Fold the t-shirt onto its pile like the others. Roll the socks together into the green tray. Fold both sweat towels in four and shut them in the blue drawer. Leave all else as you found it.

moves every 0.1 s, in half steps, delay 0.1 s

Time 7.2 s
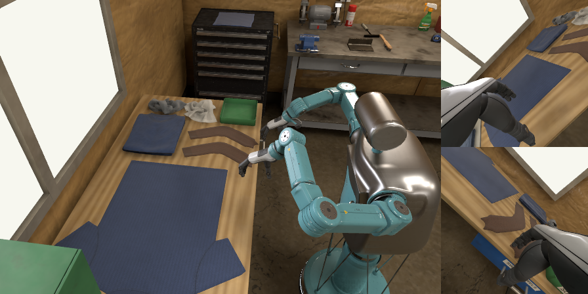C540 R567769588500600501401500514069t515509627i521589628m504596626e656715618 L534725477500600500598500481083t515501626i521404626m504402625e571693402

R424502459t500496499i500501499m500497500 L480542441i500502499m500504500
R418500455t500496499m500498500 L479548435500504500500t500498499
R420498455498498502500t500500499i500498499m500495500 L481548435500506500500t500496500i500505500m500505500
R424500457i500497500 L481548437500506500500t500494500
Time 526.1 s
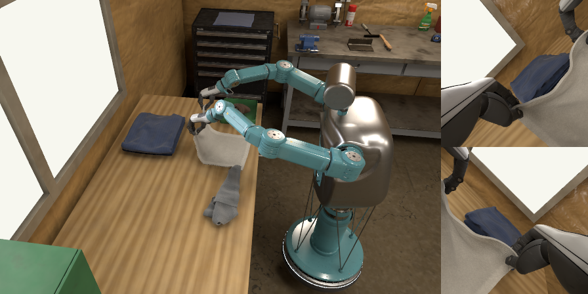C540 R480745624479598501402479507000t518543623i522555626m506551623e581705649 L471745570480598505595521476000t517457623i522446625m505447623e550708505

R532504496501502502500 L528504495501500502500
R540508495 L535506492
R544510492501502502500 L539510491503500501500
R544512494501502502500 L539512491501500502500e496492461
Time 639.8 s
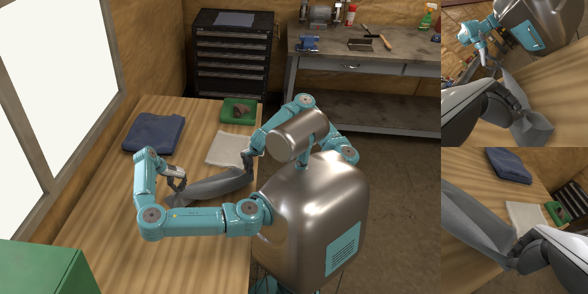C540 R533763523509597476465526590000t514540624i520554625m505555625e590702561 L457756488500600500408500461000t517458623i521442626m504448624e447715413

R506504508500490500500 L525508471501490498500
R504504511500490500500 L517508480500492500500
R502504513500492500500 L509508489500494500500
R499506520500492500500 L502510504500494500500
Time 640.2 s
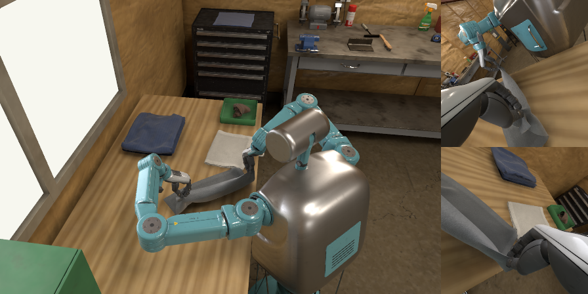C540 R534763524511597477458526587000t514540624i520554625m505555625e593703563 L462758482500600500411500455000t517458623i521442626m504448624e449716405

R495508524500494500500 L494510516
R489510530500494500500 L485510529500496500500
R484510537500496500500 L480510538
R483512538500496500500 L479510543500498500500
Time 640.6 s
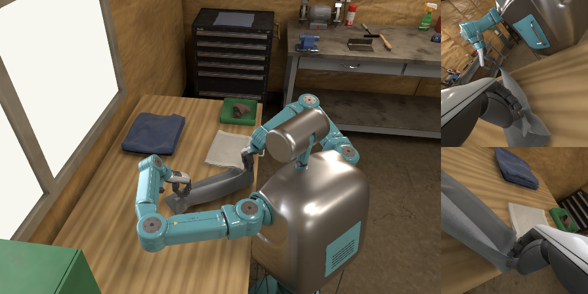C540 R533765529512597477454526585000t514540624i520554625m505555625e596705564 L461760485500600500413500452000t517458623i521442626m504448624e448717407

R481512537 L482512542500498500500
R484512534 L483514538
R485512529e504502501 L482516532e497498534
R488514526502500501500 L482518530
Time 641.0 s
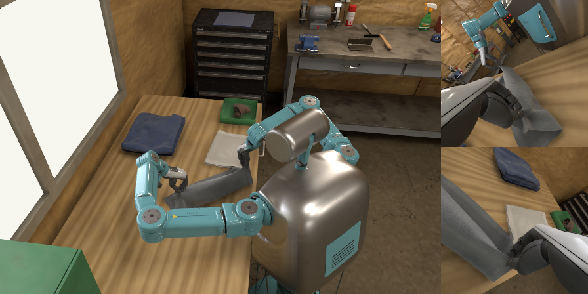C540 R529767537513597478452526584000t514540624i520554625m505555625e597707565 L457762494501600500413501450000t517458623i521442626m504448624e447717415

R488514526503500503500 L485520529
R489516525505500504500 L486524528
R487514524506500502500 L485524527
R487514524506500502500 L485524527
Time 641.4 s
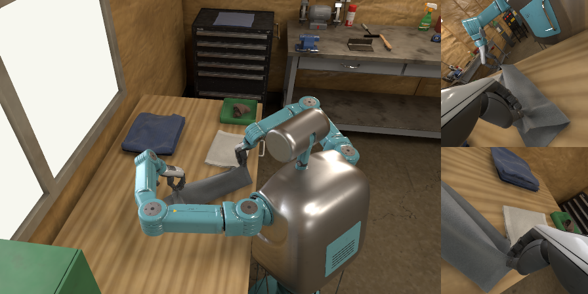C540 R526771542512597479452524584000t514540624i520554625m505555625e598709565 L453766500501600500413501450000t517458623i521442626m504448624e446718422

R487516524t506536480 L483524528
R486516525503500503500 L484524531
R485514527503500503500 L482522532
R486514525503500503500 L482522530
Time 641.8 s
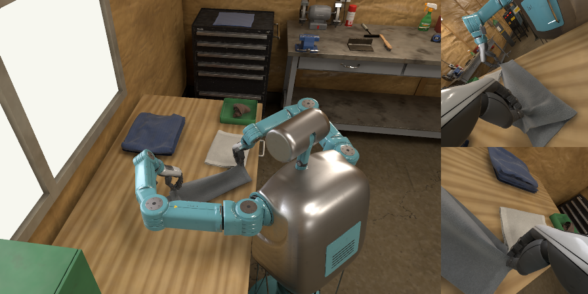C540 R524774548511598482452521585000t514540624i520554625m505555625e597711565 L450772506501600500413501450000t517458623i521442626m504448624e447721429

R487516524503500503500 L485524527
R492520515505500504500 L490526518
R497522503506500502500 L496528507
R504524493506500502500 L501528496e498504499
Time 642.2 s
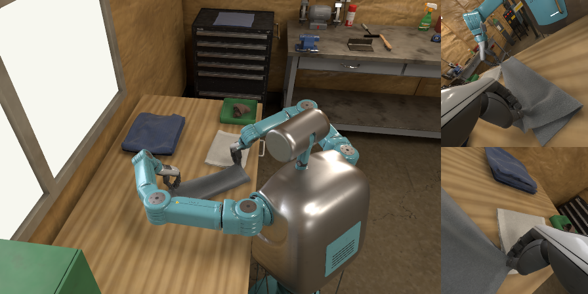C540 R521777552509598484451518585000t514540624i520554625m505555625e597713565 L447777511500600500413501450000t517458623i521442626m504448624e448723436

R506524487e497506500 L504524490
R508518488503500503500 L506516490
R506510490 L505512491
hold
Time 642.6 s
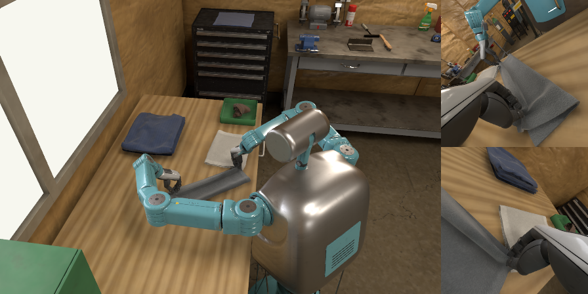C540 R522782551507599488451514586000t514540624i520554625m505555625e596715565 L448782510500600500413500450000t517458623i521442626m504448624e448724435

R501504498
hold
hold
hold
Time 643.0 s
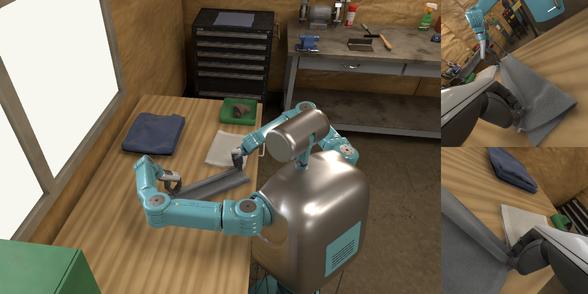C540 R522783550507599488451514586000t514540624i520554625m505555625e596715565 L448782509500600500413500450000t517458623i521442626m504448624e448724434

L500502500
R500502500 L500504500t503467482i498527487
R500504500503500500500t505528487i499482491m499490495 L500506500t502475488i499522491m501507497
R498506499504500501500t502510496i500494497m499497498 L498508499t499492497i499510496m500499499
R498506499t501496500i499504500m499503500 L497510497t499505501i502501499m500494501
R497506500503498503500t499495501i498503501 L496510499t500506501i504501500
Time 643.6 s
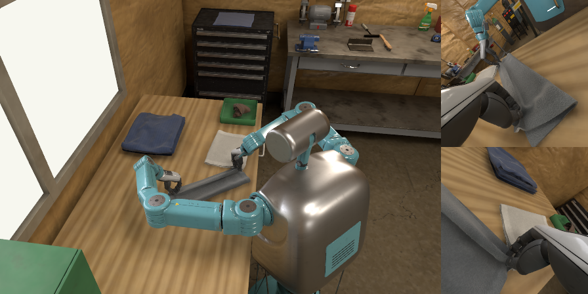C540 R522783550506599489451512586000t516540624i524555625m504554625e596716565 L448783509500600501413500450000t515459623i516442626m504447624e448725435

Rt501491501i499506500m501507501 L496508499t498511502i503497500m500493501
R499502502504500501500m501504500 L497504500499500502500t498509501i502497500m500496500
R499500504t500493500i499506499m500505500 L497502497t498511501i502494500m500495501
Rt500498500i500502500m500502500 L497502497t498507500m500498500
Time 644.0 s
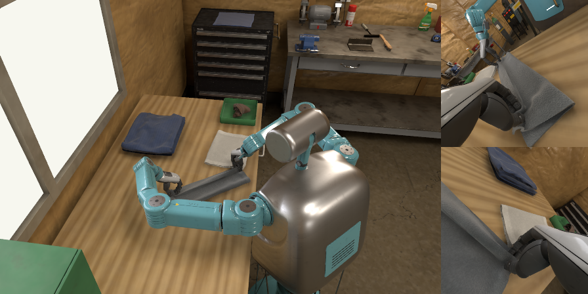C540 R522784550505599491450510586013t515533624i521560625m504561625e596716565 L447784509500600500413500450013t516467624i522440625m504439625e448725435

R497498503502500501500t500496500i500504500m500505500 L494502498t499509500i500493500m500496500
R497498503503500503500m500503500 L494502498m500498500
R497500503t500495500i500505500m500505500 L494502498t500509500i499492500m500495500
R499500504t500497500i500503500m500503500 L493502496i499493500
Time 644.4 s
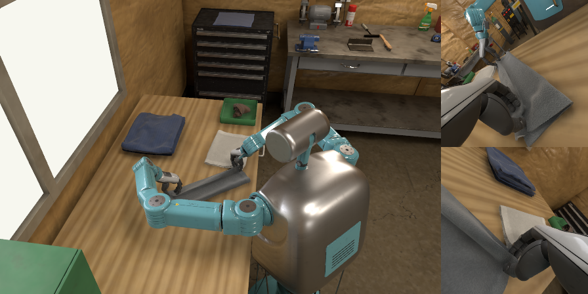C540 R521784551504600493450508586022t515529624i521565625m504565625e596716565 L446784509500600500413500450025t514475624i522433625m504435625e448725435

R498500506t500495500i500505500m500505500 L490500496t500508500i499492500m500495500
R498496506t500498500i500502500m500503500 L490498496t500507500i499496500m500495500
R496490505t500496500i500504500m500504500 L490492494t501507500i499500500
R498484506 L491486492i500501500m500497500
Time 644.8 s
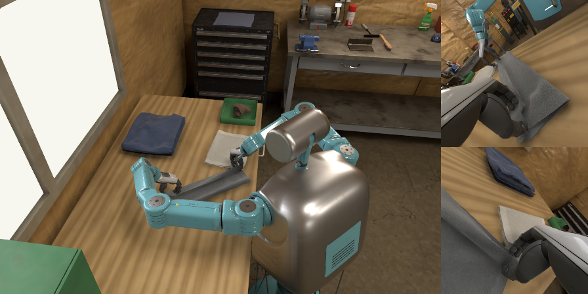C540 R521784552504600494450508586031t515524624i521570625m504570625e596716565 L444784508500600500413500450040t514482624i521425625m504430625e448725435

R499476507502500501500t500497500i500503500m500503500 L494480492t501499500i501500500m500501500
R502468507502498501500t500497500i500502500 L498474493t501490500i500502500m500503500
R503456508503496503500 L501466493500498500500t501484498i500506499m500505499
R505446510504496501500i500501500m500501500e517466502 L504460493t500498500i500500501m500497500
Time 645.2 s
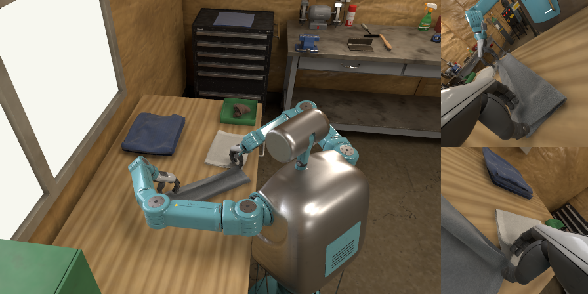C540 R521779553503600494450507586037t515521624i521573625m504573625e597714565 L443781506500600500413500450040t515483624i521426625m504429625e447724433

R508438509504494501500e518460500 L508452491500496500500i500498500
R508432507503492503500e526460501 L509448492
R509432508505492504500e524466500 L509448492
R509436508506494502500e524468500 L511452494498498499500i500499500
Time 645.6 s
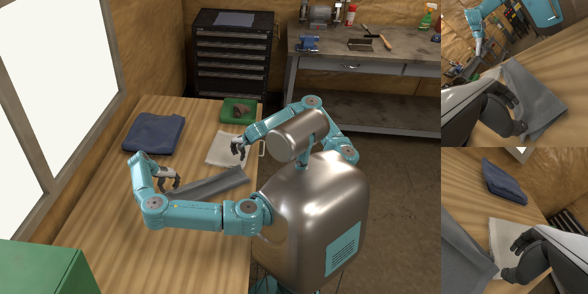C540 R522766555502600497446503584039t515520624i521574625m504574625e601706566 L444771504499600500414499448038t515480624i521427625m504427625e447720429

R508452507504496501500e517476499 L510464495
R505468504e510482498 L505476497
R502486501500498500500
hold
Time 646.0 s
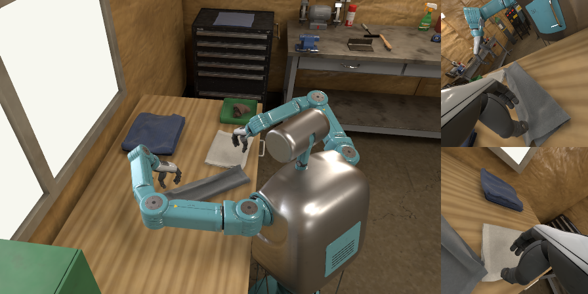C540 R524756556501600500443500582039t515520624i521574625m504574625e605701566 L446763503500600499415499447040t515480624i521426625m504426625e447717428

R500500500 L500500500
hold
hold
R506498505 L502502501
R514494512502498501500 L503506500
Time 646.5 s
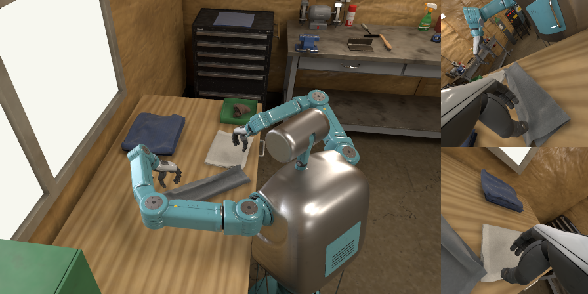C540 R524755556501600500443500582039t515520624i521574625m504574625e605701565 L446763503500600499415500447040t515481624i521426625m504426625e447717427

R524490524502496501500 L503512497
R536484534503494503500 L504516495
R547480544503492503500 L504520495t500499500i500501500
R553478549503490503500 L505524494503502500500t500500501i500499500
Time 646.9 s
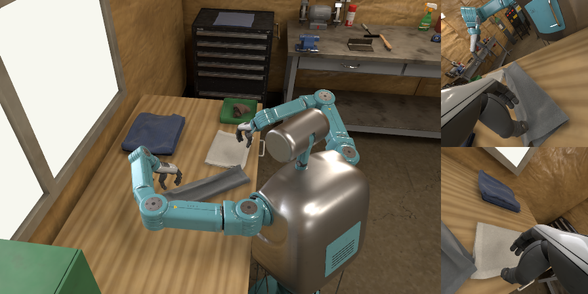C540 R530752562499600502440498580039t515520624i521574625m504574625e613701567 L447765503500600499415500447040t515481624i521426625m504426625e447718427

R554478550503490503500e579502497 L505526494t500496500i500502500m500502500
R556476551505490504500e579500492 L505524494500502500500t500499500i500501500m500501500
R556474551505490504500 L505524494
R556478551503492503500 L504524495500502500500t499500500i500499500
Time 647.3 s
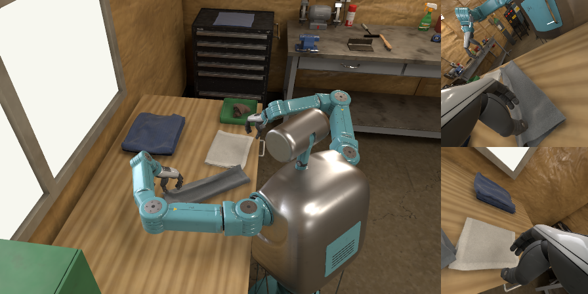C540 R541747573496600504434494575039t515520624i521574625m504574625e630702566 L448770501500600500414500449036t515478624i521427625m504427625e447720425

R550480546503492503500 L504522495i500501500
R542482540503492503500 L504520495
R530486529 L503514497i500501500
R518492519502498501500 L501508498500502500500
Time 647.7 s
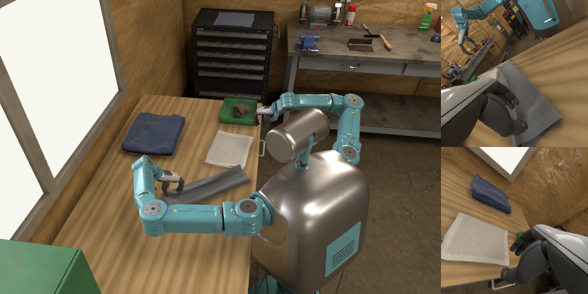C540 R551743582494600506430491571039t515520624i521574625m504574625e643704564 L449775500500600500414500449036t515478624i521428625m504427625e447722424

R508496509
R503498503
hold
hold
hold
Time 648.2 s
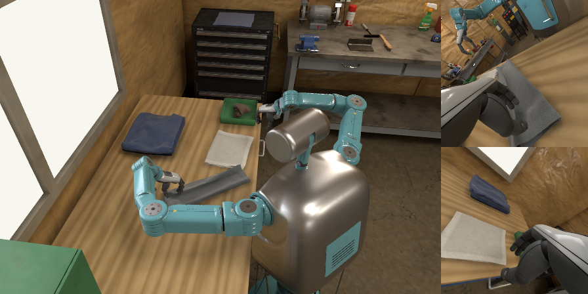C540 R553742584493600506430491571039t515520624i521574625m504574625e646705563 L449776500500600500413500450036t515478624i521428625m504427625e447722424

L500504500e500494500
L500510500t500501500i500499500m500499500
L500520500
L500528500t500502500i500498500m500499500
L500532500
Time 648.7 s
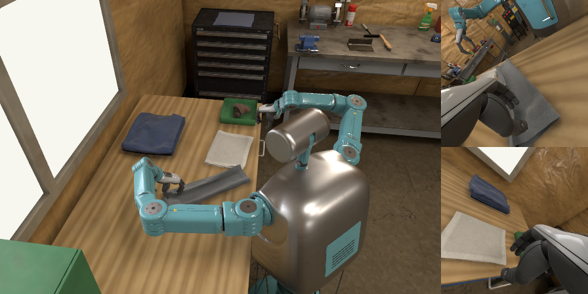C540 R553742584493600506430491571039t515520624i521574625m504574625e646705563 L449778500500600500413500450037t515479624i521427625m504427625e447722424

L503532500m500499500
L502524501
L500514500
hold
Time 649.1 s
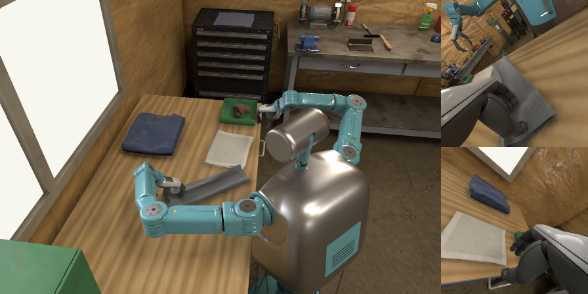C540 R553742584493600506430491571039t515520624i521574625m504574625e646705563 L449784500500600500413500450040t514480624i521426625m504426625e447725425

hold
L500500500
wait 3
L500502500
L500506500
L500508500
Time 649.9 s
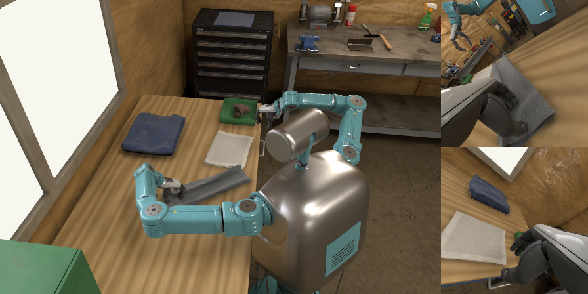C540 R553742584493600506430491571039t515520624i521574625m504574625e646705563 L449785500500600500413500450040t515480624i521426625m504426625e447725425

L500508500
L500508500t501501500
L500508500
hold
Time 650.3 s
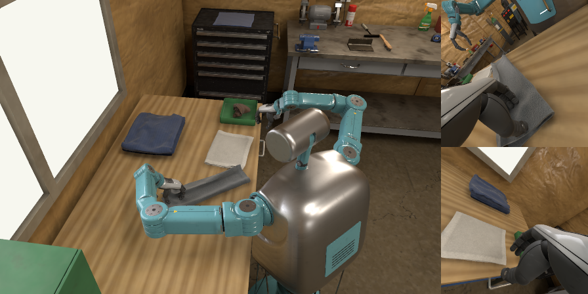C540 R553742584493600506430491571039t515520624i521574625m504574625e646705563 L449786500500600501413500450039t515480624i521426625m504426625e447726425

L498508499
Lt501497500i500501500m500501500
Lt501488498i500507499m500504499
Lt502480496i500512498m500507499
Lt502479494i500513497m500507498
Lt502482494i499513497m500508498
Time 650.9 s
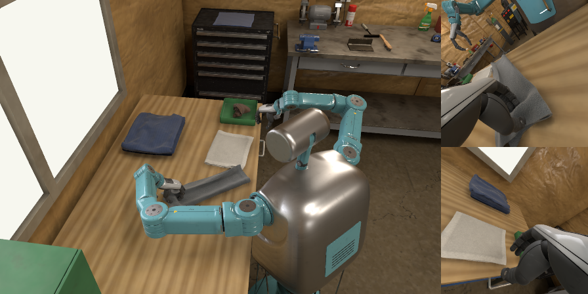C540 R553742584493600506430491571039t515520624i521574625m504574625e646705563 L449786501500600501413500450020t516467622i521434624m504431624e447726425

L501506498t500493499i500507499m500505500
L501506498t500501502i500502501m500502501
L498508499t500503502i500500501
Lt500503502m500501501
Lt500504502i500499501
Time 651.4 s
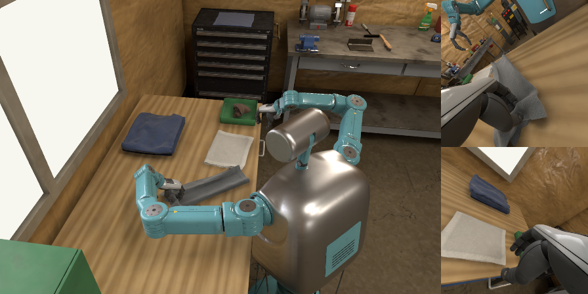C540 R553742584493600506430491571039t515520624i521574625m504574625e646705563 L449786501500600501413501450011t516462622i521439624m504435624e447726425

Lt500504502m500500501
Lt500507502i500496501m500498501
Lt499510502i500493501m500496501
L498508499t499511501i500493501m500495501
Lt499511501i500493501
L500508497t500510501i501494501m500496501
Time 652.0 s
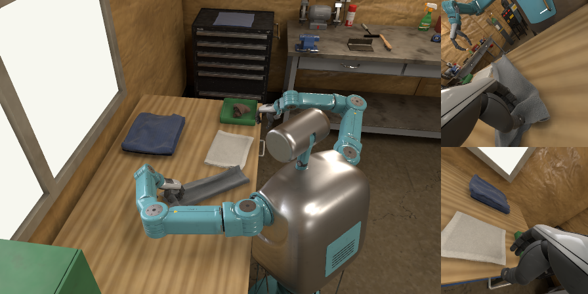C540 R553742584493600506430491571039t515520624i521574625m504574625e646705563 L449786501500600501414500450020t515469624i521435625m504434625e447726425

Lt500508501i501494501m500496501
hold
Lt501497500i500501500m500500501
Lt501487497i499508498m500504499
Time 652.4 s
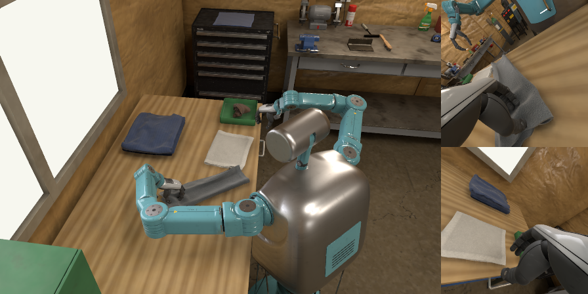C540 R553742584493600506430491571039t515520624i521574625m504574625e646705563 L449786501500600501414500450030t515476624i521431625m504431625e447726425

L498508499t502476493i499514496m500507498
Lt503473491i499517495m500509497
Lt503476490i500515494m500508497
Lt502483493i500513495m500507498
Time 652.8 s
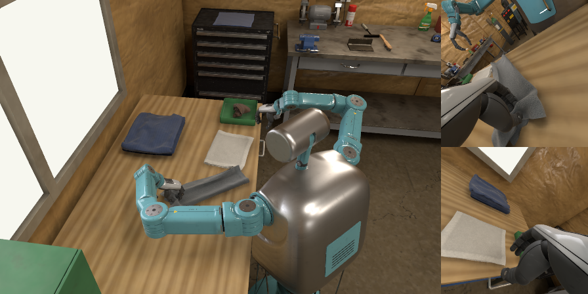C540 R553742584493600506430491571039t515520624i521574625m504574625e646705563 L449786501500600501413500450007t516460620i520440623m504437623e447726425

L500506497t502487495i500511497m500505499
L501508498t501492498i500508498m500503500
Lt501496499i500505499m500502500
Lt500499501i500503500m500501501
Lt500500501
Lt500503501i500500501m500500501
Lt500504502i500498501m500498501
Lt500497500i500501500m500501500
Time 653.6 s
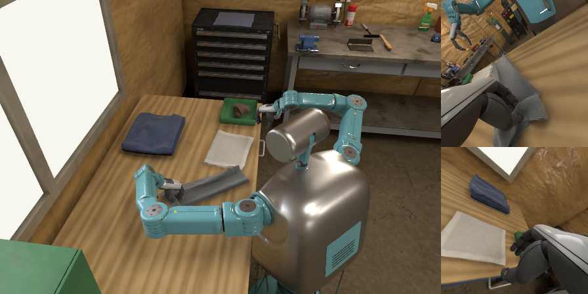C540 R553742584493600506430491571039t515520624i521574625m504574625e646705563 L449786501500600501414500450008t515463622i521440625m504439624e447726425

L498508499t501491498i500505499m500502500
Lt501492498
Lt501487495i499509497m500505498
Lt501486495
Lt503478491i499515494m500508497
Lt504473487i499519492m500509496
Lt505470484i499522490m501511496
Lt505469483
Lt505469483i499523489m501511495
Lt504468483m500512495
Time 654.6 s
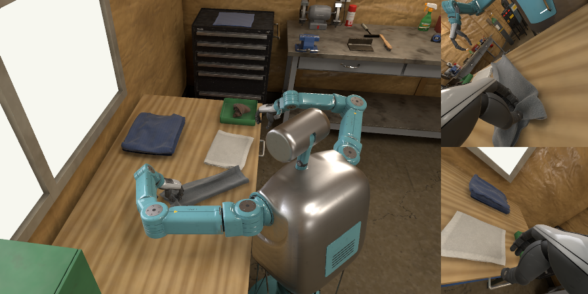C540 R553742584493600506430491571039t515520624i521574625m504574625e646705563 L449786501500600501414501450003t516459622i523441625m505441624e447726425

hold
Lt505468482i499524489
L498508499
Lm500512495
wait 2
L499500502
L500498500t506467482
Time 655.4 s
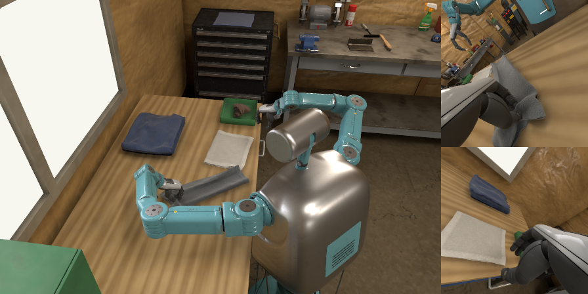C540 R553742584493600506430491571039t515520624i521574625m504574625e646705563 L450786500500600501413501450003t514459622i519441625m504442624e447726425

L500492500
L500480500
L502470501497500500500
L505468504i501525488m501512494
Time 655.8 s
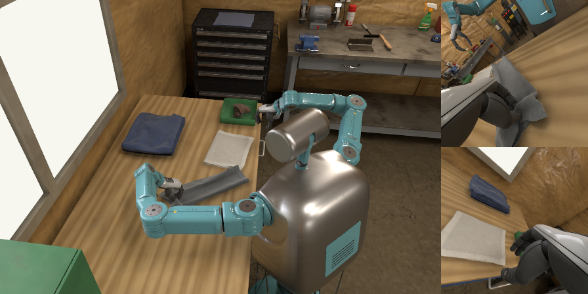C540 R553742584493600506430491571039t515520624i521574625m504574625e646705563 L450784501500600500413500450002t514459623i519441625m504442625e447725425

L506468505
L507468504
L512468505499500502500
L513468509499500504500
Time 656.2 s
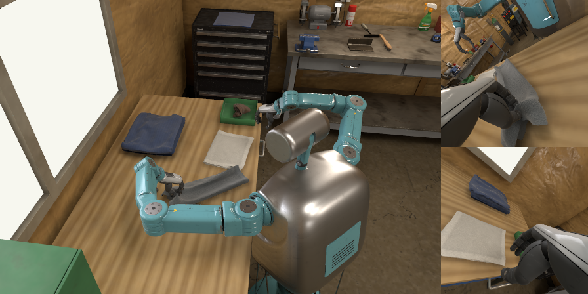C540 R553742584493600506430491571039t515520624i521574625m504574625e646705563 L451777501500600499413500450002t514459623i519441625m505442625e447723425

L516470509
L518472510497500503500
L521476510497500503500
L519480509497500503500
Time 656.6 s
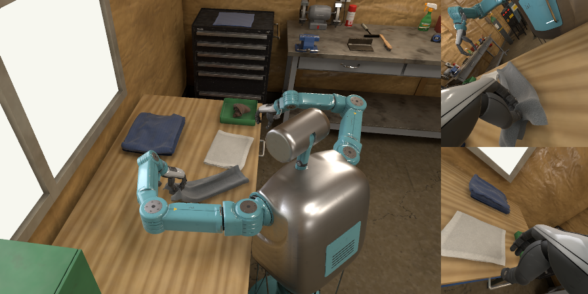C540 R553742584493600506430491571039t515520624i521574625m504574625e646705563 L454771503498600498414497450002t514459623i519441625m505442625e447720426

L513484506
L509490505499500502500e500488506
hold
hold
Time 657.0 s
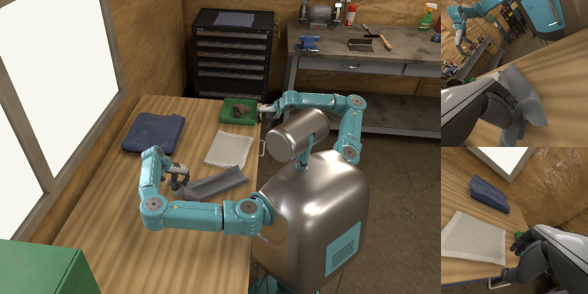C540 R553742584493600506430491571039t515520624i521574625m504574625e646705563 L457767504496600497414495450002t514459623i519441625m505442624e447718427

hold
hold
hold
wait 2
L503498503499500502500
